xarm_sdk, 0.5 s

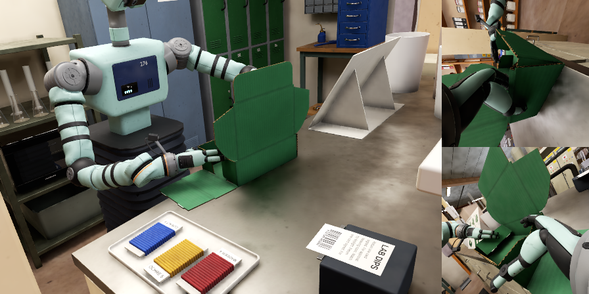R 528 -83 70, -13 98 -13, 98 15 12, 81, tips 13 -27 93, 17 105 94, 3 105 95. L 597 116 57, 65 -10 -76, 9 99 -5, 33, tips 11 -19 104, 16 -67 105, 3 -62 105. Base. Camera 1176 -693 456, -65 65 -39, 73 68 -9
right.set_servo_cartesian([527.7, -83.0, 70.1, 136.0, -79.8, 142.0])
right.set_gripper_position(850)
right.move_thumb(12.7, -26.7, 93.0)
right.move_index(17.4, 105.0, 93.6)
right.move_middle(2.8, 105.4, 95.0)
left.set_servo_cartesian([597.4, 115.7, 57.1, -176.3, 40.8, 177.2])
left.set_gripper_position(349)
left.move_thumb(11.0, -19.1, 103.7)
left.move_index(16.2, -67.4, 105.0)
left.move_middle(2.9, -62.1, 104.7)
base.move(0.0, 0.0, 0.0)

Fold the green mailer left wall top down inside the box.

right.set_servo_cartesian([531.2, -82.4, 76.1, 143.6, -81.5, 134.6])
right.move_thumb(12.7, -26.2, 93.3)
right.move_index(17.3, 104.6, 93.6)
right.move_middle(-7.0, 100.5, 96.5)
left.set_servo_cartesian([612.2, 121.8, 39.4, -178.5, 39.9, 176.8])
left.set_gripper_position(257)
left.move_thumb(13.0, -20.1, 103.7)
left.move_index(17.1, -59.4, 105.0)
left.move_middle(4.0, -63.1, 104.6)
base.move(-0.1, 0.0, 0.0)
